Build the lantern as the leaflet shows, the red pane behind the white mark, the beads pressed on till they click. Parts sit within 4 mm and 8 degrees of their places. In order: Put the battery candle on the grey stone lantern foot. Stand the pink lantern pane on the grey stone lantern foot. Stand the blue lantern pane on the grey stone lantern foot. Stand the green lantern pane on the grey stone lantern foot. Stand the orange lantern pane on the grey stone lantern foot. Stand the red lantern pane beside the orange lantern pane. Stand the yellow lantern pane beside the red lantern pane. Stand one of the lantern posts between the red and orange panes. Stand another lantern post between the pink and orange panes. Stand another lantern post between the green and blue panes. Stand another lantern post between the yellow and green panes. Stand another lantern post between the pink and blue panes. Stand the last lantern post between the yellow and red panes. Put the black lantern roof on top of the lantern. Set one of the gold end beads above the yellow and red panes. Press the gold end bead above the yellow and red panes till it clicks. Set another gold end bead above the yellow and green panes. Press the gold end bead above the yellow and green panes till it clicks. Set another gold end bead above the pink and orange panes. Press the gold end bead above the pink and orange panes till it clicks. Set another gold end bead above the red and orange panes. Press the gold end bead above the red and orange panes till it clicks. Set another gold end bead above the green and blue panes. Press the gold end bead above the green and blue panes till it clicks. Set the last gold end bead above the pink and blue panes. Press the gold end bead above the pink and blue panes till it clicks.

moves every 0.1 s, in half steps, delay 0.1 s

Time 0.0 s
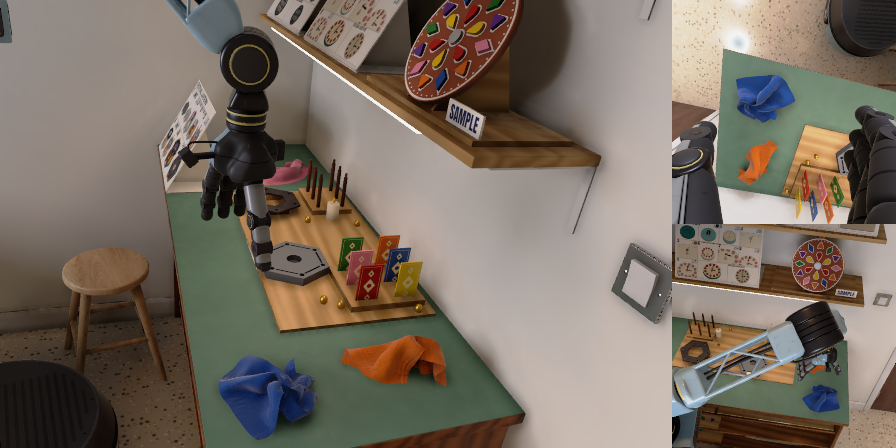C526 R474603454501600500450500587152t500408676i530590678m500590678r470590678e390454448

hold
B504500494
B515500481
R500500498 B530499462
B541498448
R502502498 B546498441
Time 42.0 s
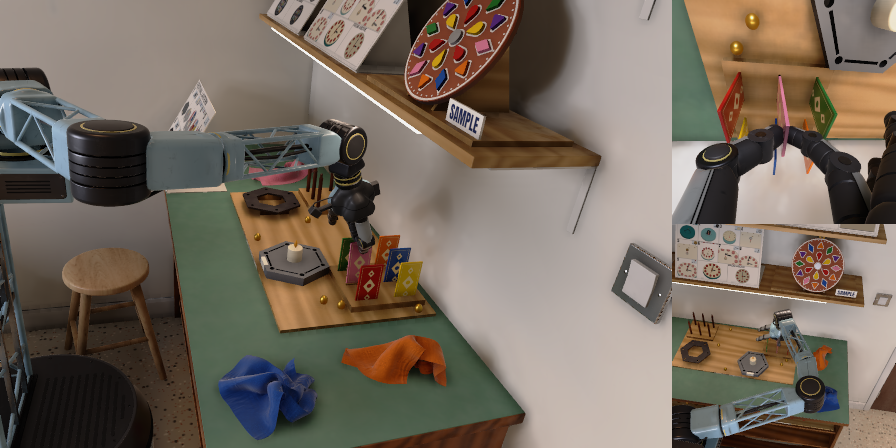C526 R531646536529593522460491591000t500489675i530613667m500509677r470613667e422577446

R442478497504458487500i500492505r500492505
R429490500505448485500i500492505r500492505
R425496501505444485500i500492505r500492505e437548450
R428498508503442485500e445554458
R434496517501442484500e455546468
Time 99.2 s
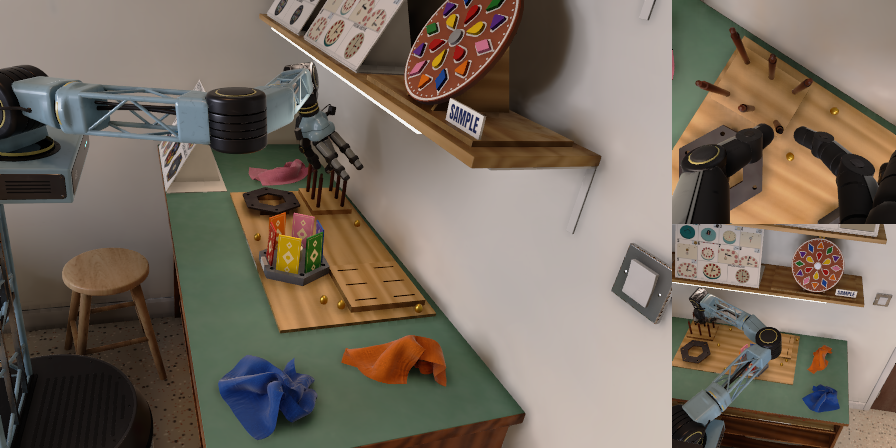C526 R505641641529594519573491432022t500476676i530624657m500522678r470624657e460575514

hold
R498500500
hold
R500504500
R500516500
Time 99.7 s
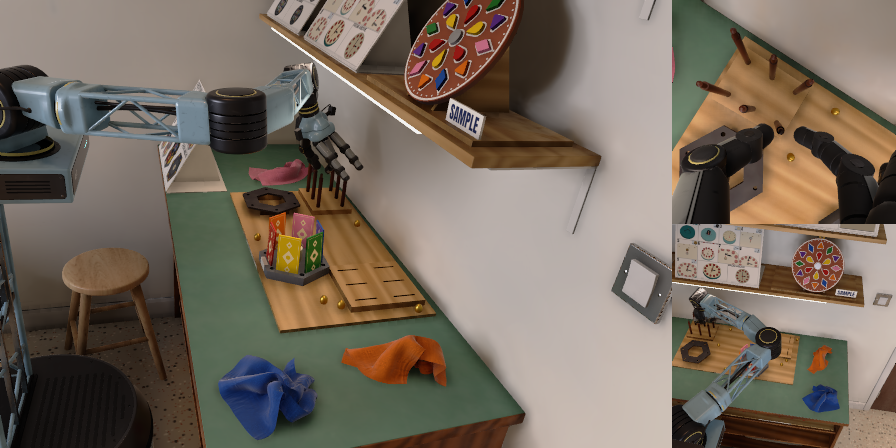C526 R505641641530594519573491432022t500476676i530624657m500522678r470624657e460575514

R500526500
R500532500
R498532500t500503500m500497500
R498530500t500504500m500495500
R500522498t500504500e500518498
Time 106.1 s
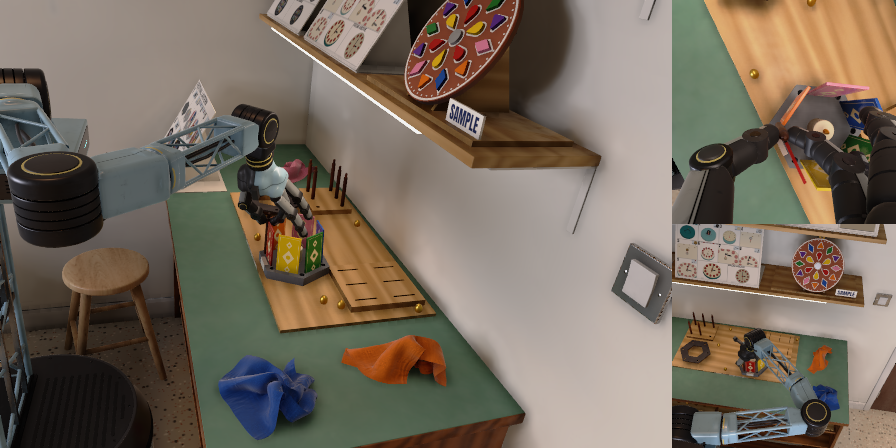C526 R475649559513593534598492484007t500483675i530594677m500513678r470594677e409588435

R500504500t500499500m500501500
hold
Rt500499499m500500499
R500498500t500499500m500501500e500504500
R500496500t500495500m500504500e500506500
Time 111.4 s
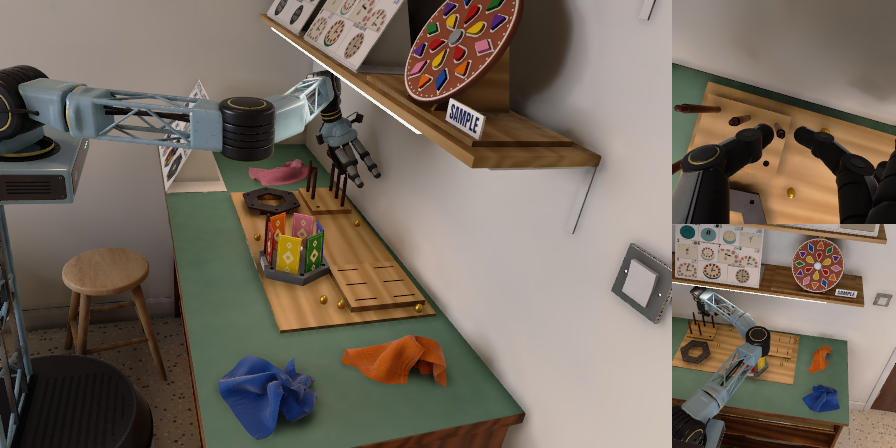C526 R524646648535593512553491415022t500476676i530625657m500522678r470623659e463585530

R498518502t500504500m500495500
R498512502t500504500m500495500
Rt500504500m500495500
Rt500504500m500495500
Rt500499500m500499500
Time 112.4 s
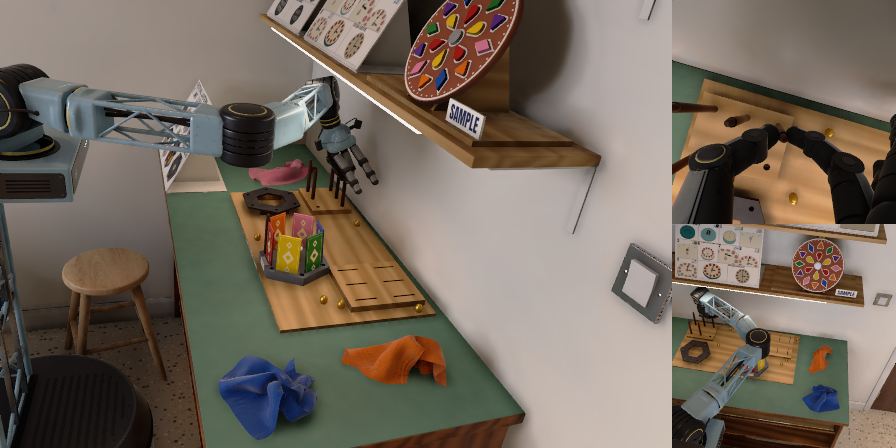C526 R524650648535593512552491415005t500483675i530618662m500512677r470618662e463587530

R489470478i500492506r500492505
R476486454500502500500i500492505r500492505e494496452
R463492430500506500500i500492505r500492505e491500426
R454494411500508500500i500492505r500492504e485500407
R450488402500508500500i500492505r500493504e479488398
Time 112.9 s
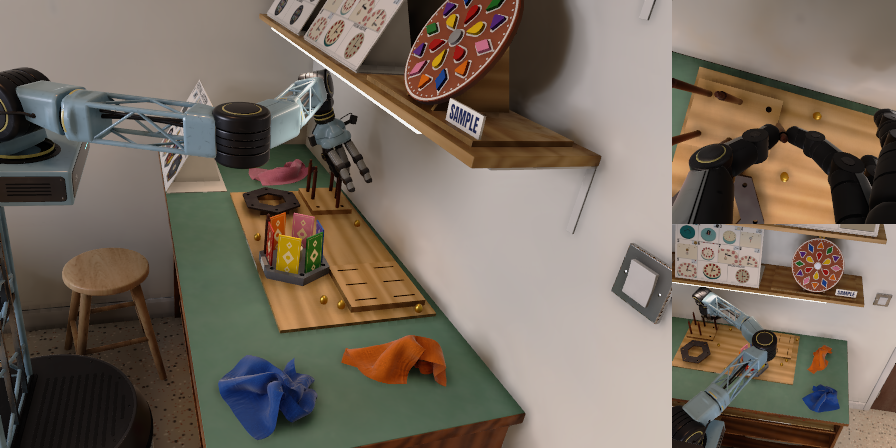C526 R518644637536593511550491414005t500483675i530606671m500512677r470606670e462585521

R442494395498508502500i500493504r500493504e475496397
R443490397498510502500e472494402
R441484398498510502500r500495503e469492406
R441490398498510502500
R443488397498512502500
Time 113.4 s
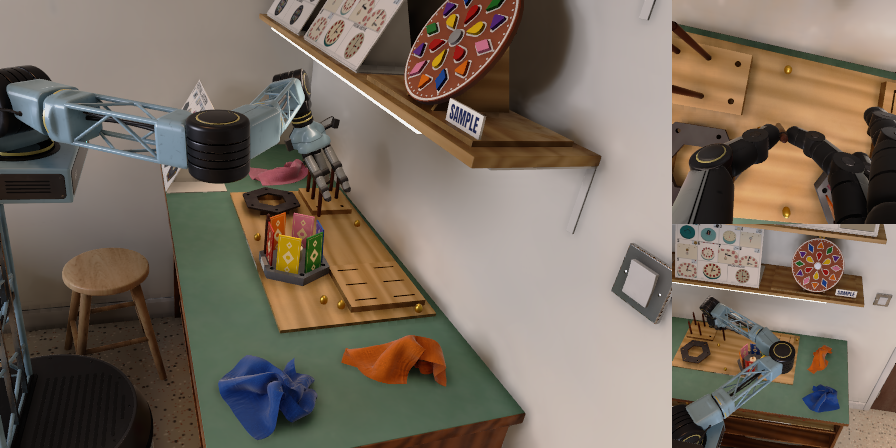C526 R502641609537593508543491410005t500483675i530599675m500512677r470597675e453582490

R444488395498514502500i500498500r500498501e454488405
R448490394498516502500e451494408
R450494396498514502500i500498501e447498409
R456496405498512500500e449500418
R463504420498510500500
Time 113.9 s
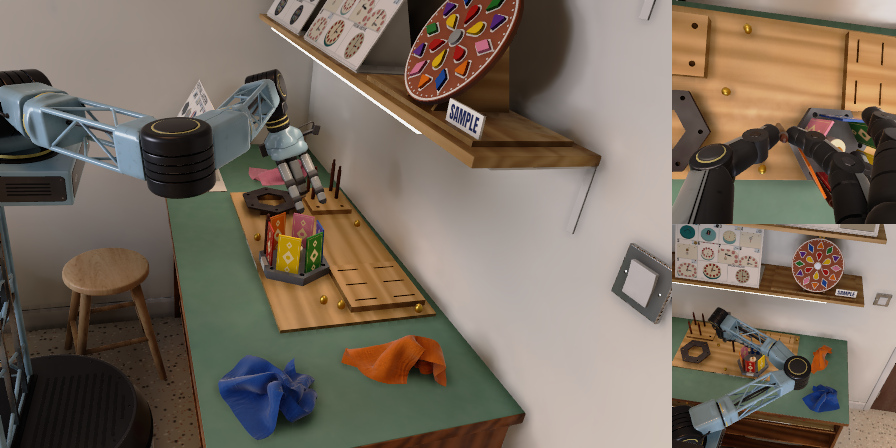C526 R490639585537593504533491406005t500483675i530596676m500512677r470595676e443581471

R475516446
R486522472
R494516491
R500508498
hold
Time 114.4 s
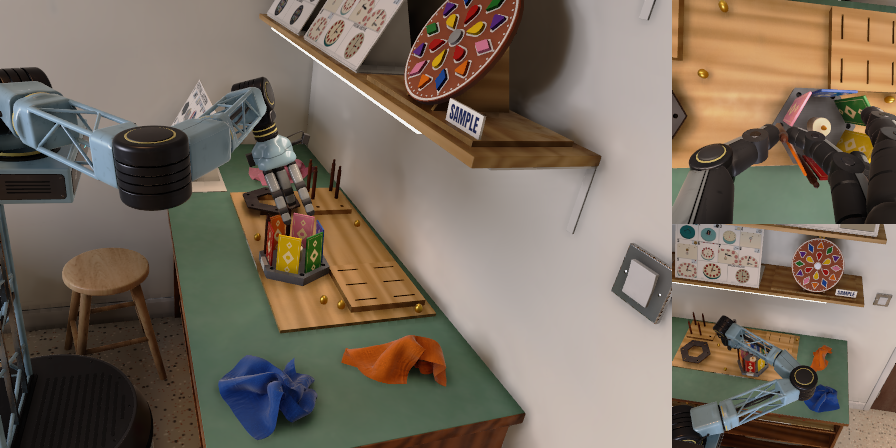C526 R486643576537593503529491405005t500483675i530596676m500512677r470595676e436582460

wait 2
R500500500
hold
R501502496
R502504491
R501506494
R500506498
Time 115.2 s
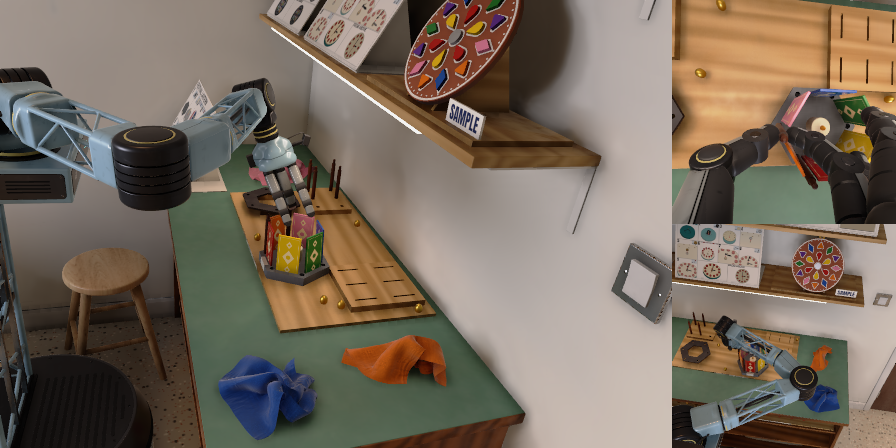C526 R486644574537593502529491405005t500483675i530596676m500512677r470595676e435583460

R500508500
R500510500
R500512500e500514498
R500512500
R500512500
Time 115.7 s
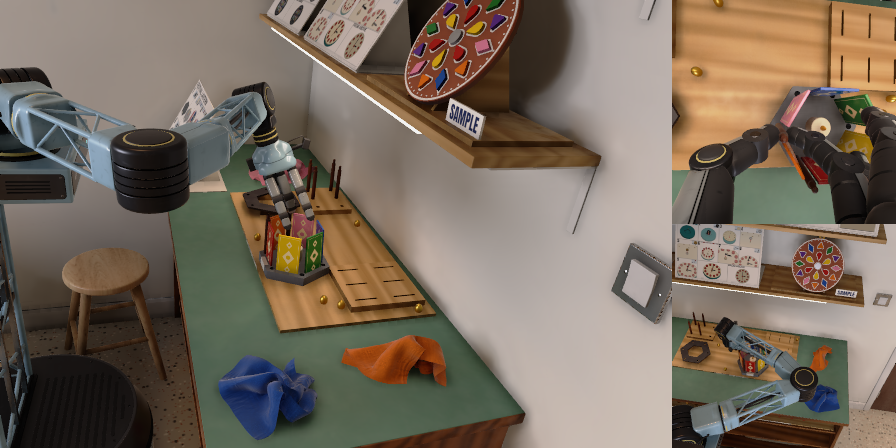C526 R486646574537593502529491405005t500483675i530596676m500512677r470595676e435584460

R500510500502502502500
R500512500
R500510498
R500506500
hold
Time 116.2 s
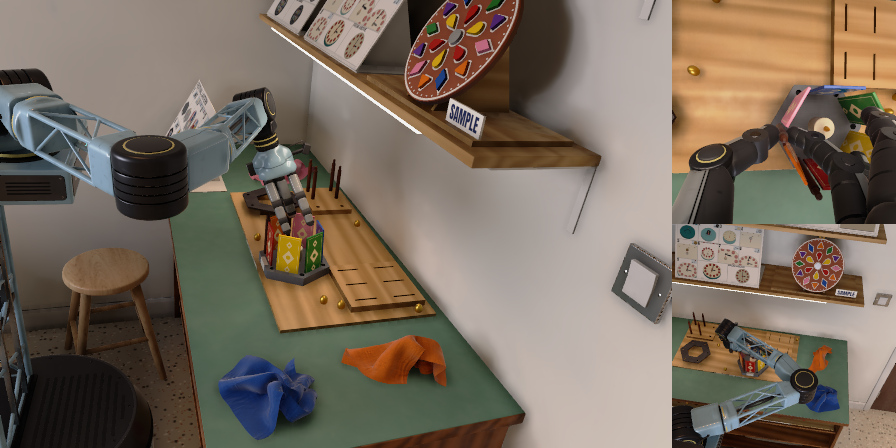C526 R486649574537593503529492405005t500483675i530596676m500512677r470595676e435587459

hold
hold
R500500500t500512495i500499500m500482492
R500502500t500504499i500499500m500494498
Rt500499500i500501500m500501500
R500502500i500501500
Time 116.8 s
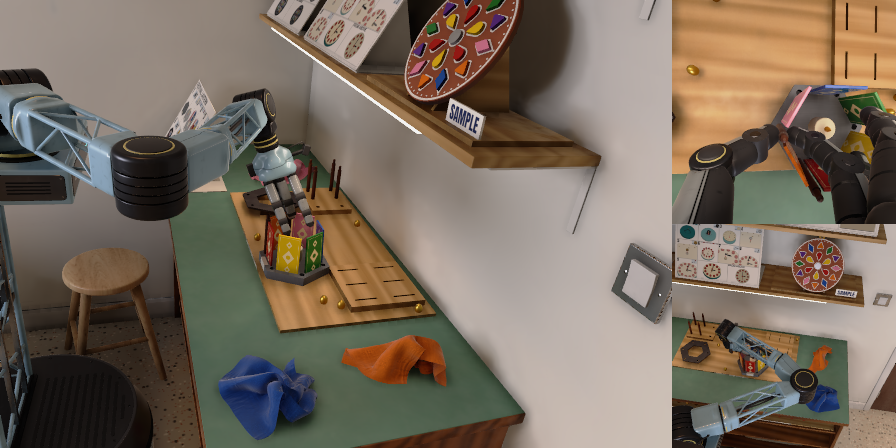C526 R486649574537593503529492405007t500482675i530595676m500513678r470595676e435587459

Rt500499500
R500498500m500500499
R500496500t500497499m500502499
R500494500t500493500i500509495m500508500r500510495
R500488500t500493500i500516491m500508500r500519490
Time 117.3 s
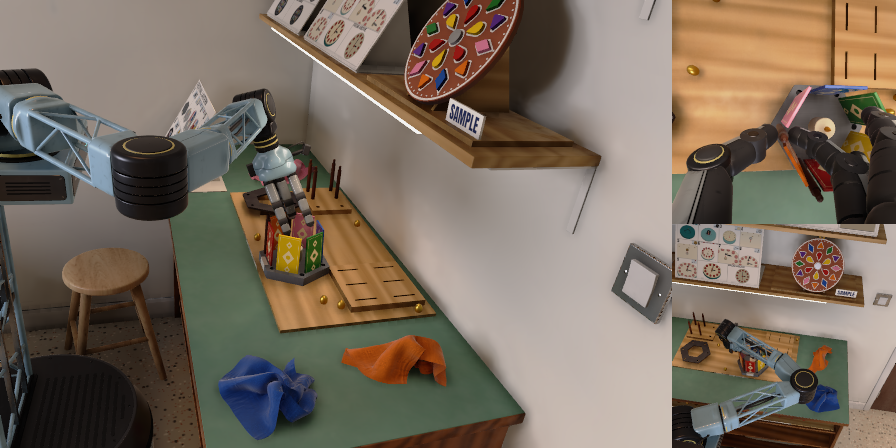C526 R486649574537593503529492405014t500479675i530597676m500516677r470597676e435586459

R500478500t500496501i500520487m500506501r500523486
R498466500t500499500i500518487e500486500
R498454500t500501500i500513490e500478502
R498432502500506502500t500501500i500509493r500505496e506466511
R499414506500514502500e509448516
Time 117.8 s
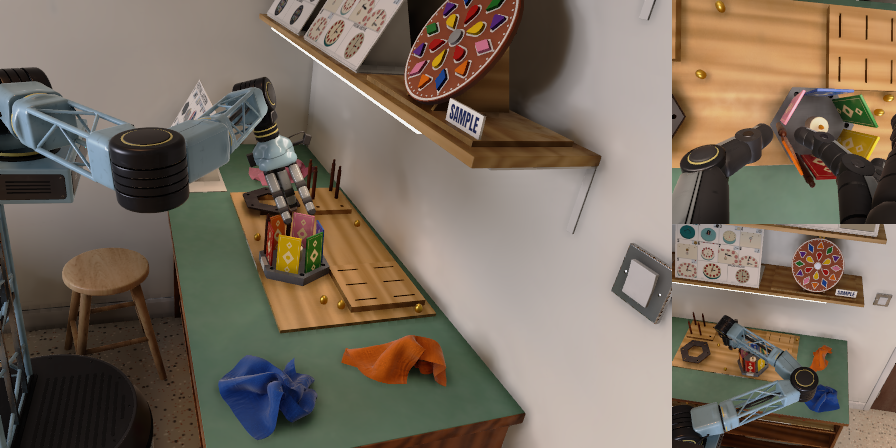C526 R486641574537593503528492404024t500475676i530621660m500522678r470617664e435583459

R496420513501528504500r500505496e521448534
R493446518501540506500r500505495e530460547
R493478524504552507500r500504496e535476552
R493506526506558509500r500504496e532484549
R493522526510560508500r500503497e523466544
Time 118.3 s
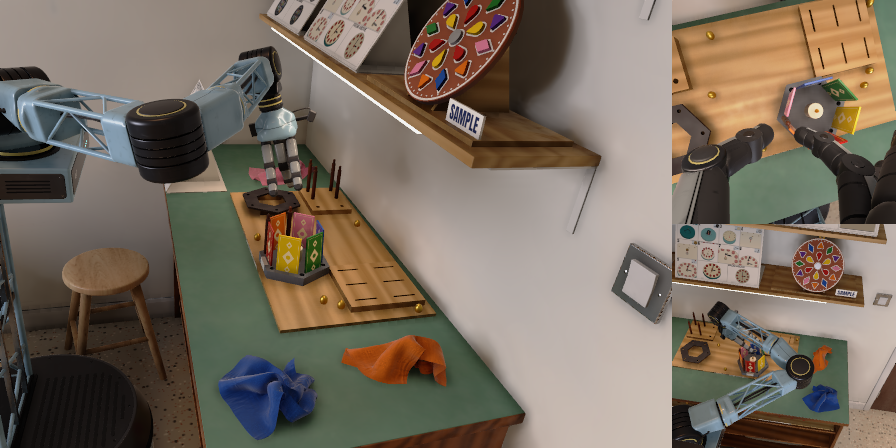C526 R485627578532595494497495400023t500476676i530624657m500522678r470620661e440573467

R491530526512558510500e517472535
R491534528513558512500e521504533
R493538534515558513500r500503497e525536534
R494540542515556513500r500503497
R492542551515556515500r500503497
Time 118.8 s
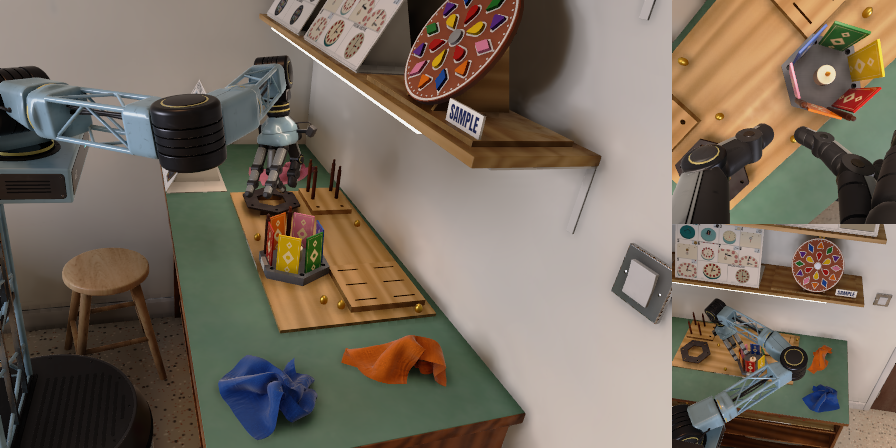C526 R483636586518598492447502415023t500476676i530624657m500522678r470619662e446572477

R492542563516554517500r500507494
R494542573514554520500e530552557
R496542582511552522500r500508493e531552565
R500542590511552522500r500503497e531550571
R506538591510554518500e526544570
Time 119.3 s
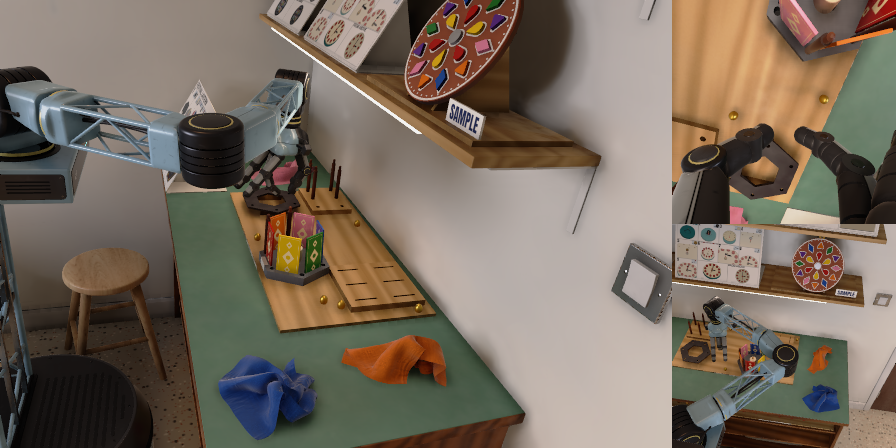C526 R481646603498600499414498449023t500476676i530624657m500522678r470625657e454583490

R511536585511556514500e520544559
R516532580514556509500e513542546
R521530575515558505500e506544529
R526524570517558503500
R526522570518558498500
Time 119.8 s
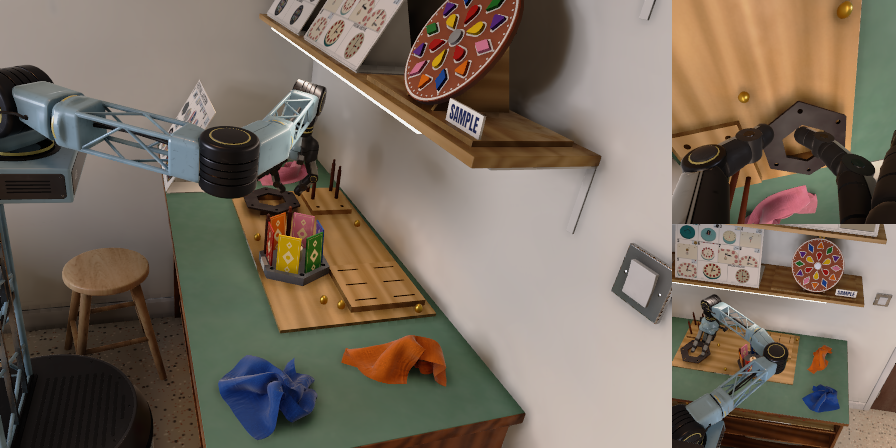C526 R484655625490599512401490496023t500476676i530624657m500522678r470625657e458594505

R530508567517558494500
R532492567517558493500e504516520
R534472567517558493500
R536458566516556491500
R537438564514552489500
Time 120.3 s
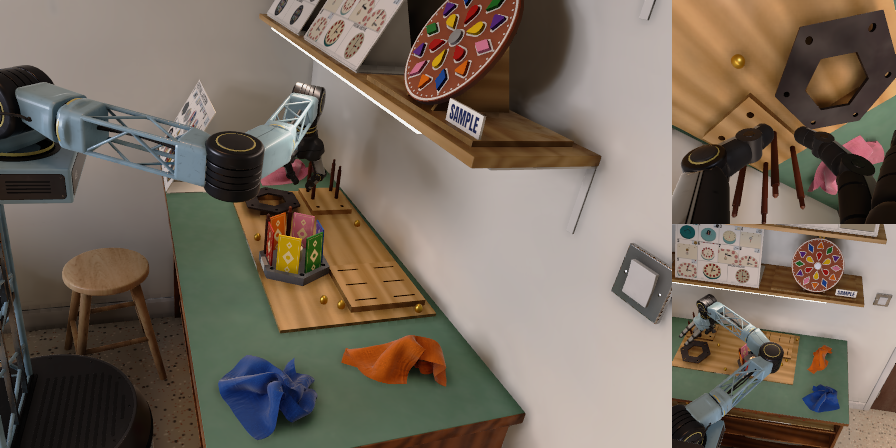C526 R492654643503596527411490545023t500476676i530624657m500522678r470625657e460599511

R534434556512548489500
R529442545509538492500
R522458530507528493500
R514478518505516495500e502492512
R506496509e499506506
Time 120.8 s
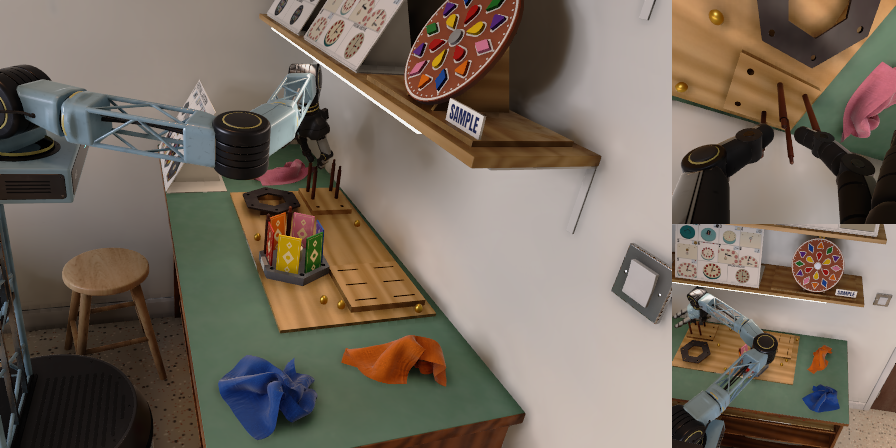C526 R500641654519593531431491572023t500476676i530624657m500522678r470625657e462590520

hold
hold
hold
R500500500
hold
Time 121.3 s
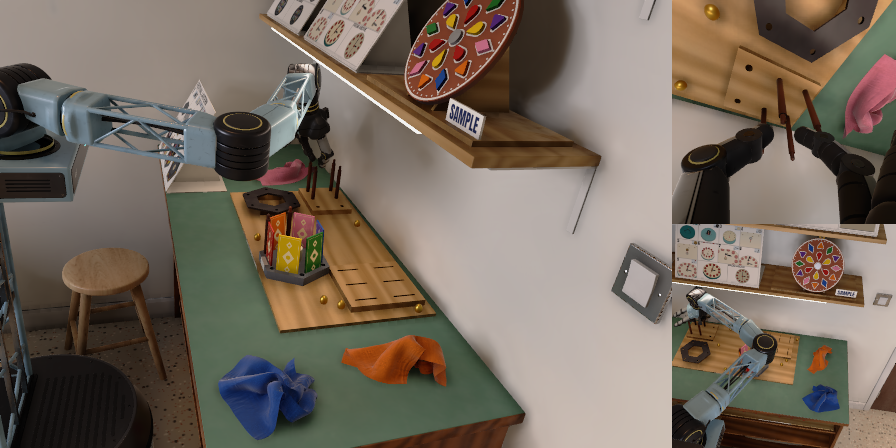C526 R500641655520593531432490572023t500476676i530624657m500522678r470625657e462591521

R500504502
R501516504
R499528504500502500500
R498534502
R498532500t500503500m500496500
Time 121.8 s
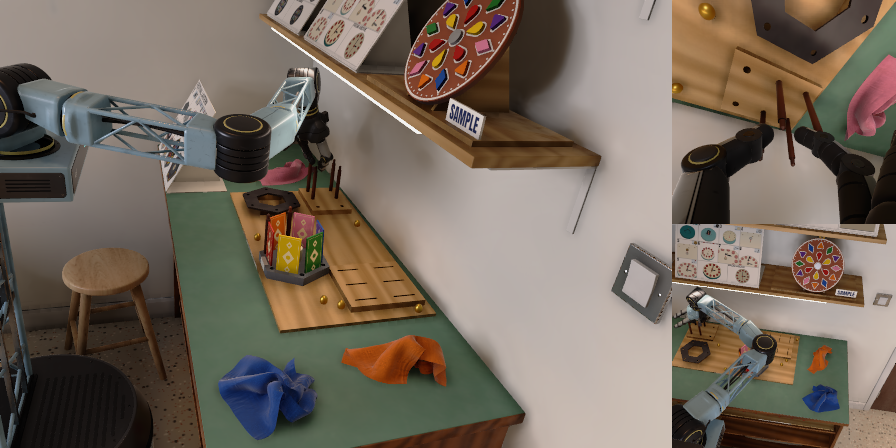C526 R500645656520593531432490573023t500476676i530624657m500522678r470625657e462592522

R500528498t500504500m500495500
R500520498t500504500m500495500
R500514500t500504500m500495500
R500508500t500504500m500495500
Rt500504500m500495500
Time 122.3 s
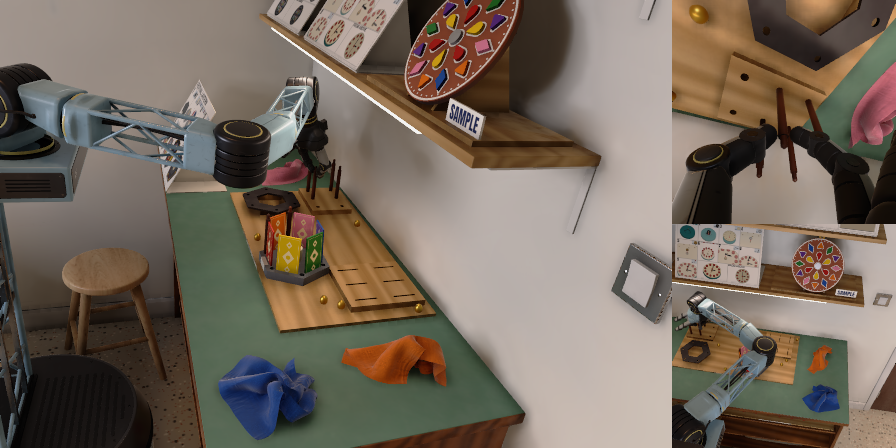C526 R500651656520593531432491573013t500480676i530624657m500516678r470625657e462595521

Rt500504500m500495500
Rt500502499m500495498
Rt500508496i500497502m500486493r500495505
R500496500t500514493i500493506m500477488r500493506
R500478500t500516493i500492506m500476488r500493506
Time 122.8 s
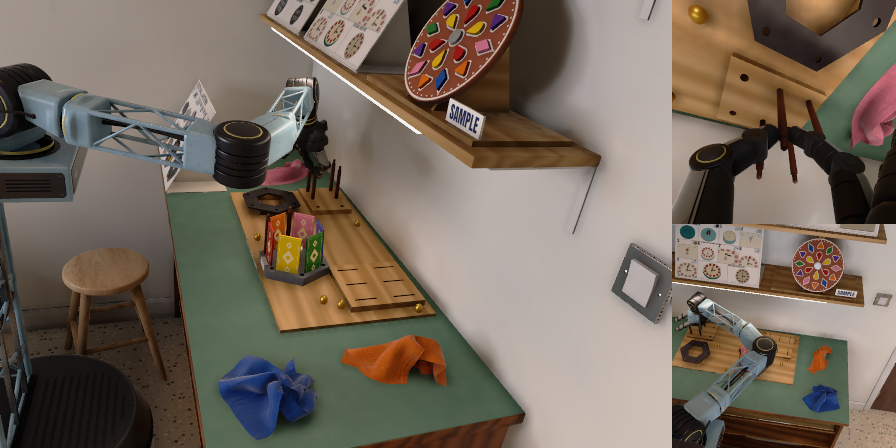C526 R500651656520593531432491573006t500483675i530621660m500512677r470621660e462595521

R500462498i500492506r500492506e502484500
R503466485501500496500i500492506r500492506e498488482
R507482466502500491500i500492505r500492506e494500460
R514490438507500486500i500492505r500492505e485510424
R516496415511498482500i500492505r500492505
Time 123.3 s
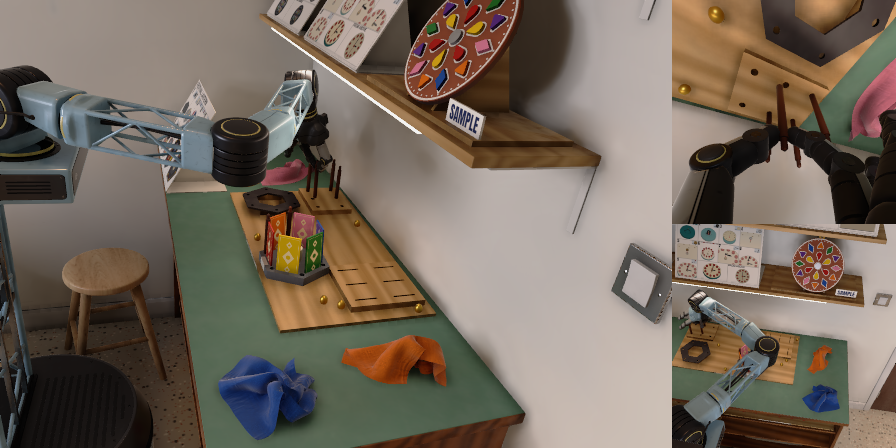C526 R502645649525591533432493573005t500484675i530608669m500512677r470610669e461594514

R520496398514498479500i500492505r500492505
R521498390512496479500i500492505r500492504
R524496387509494482500i500493504e451526377
R526490389505488485500e446522384
R527486391502484487500r500495502e446508397
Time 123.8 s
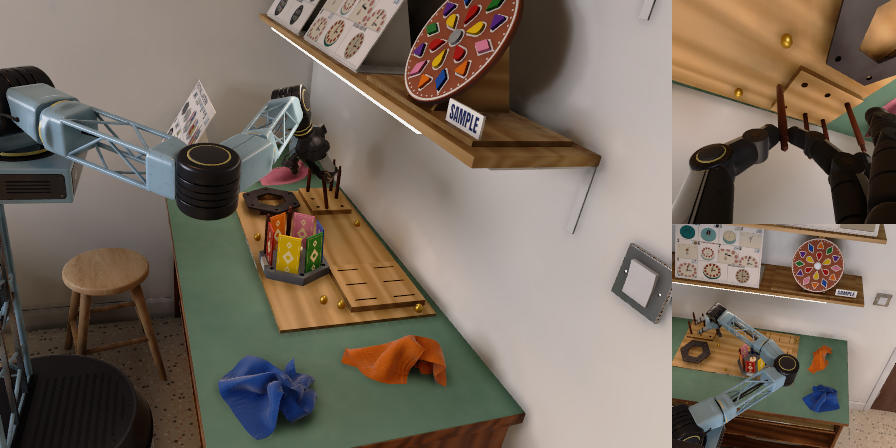C526 R507643625538583542429498570005t500484675i530599675m500512677r470599674e452598488

R527482391498478490500e447492407
R527484389493476495500e449488417
R531480390489474498500e453484428
R529480390490474500500e460480443
R529480392490474500500e461482447
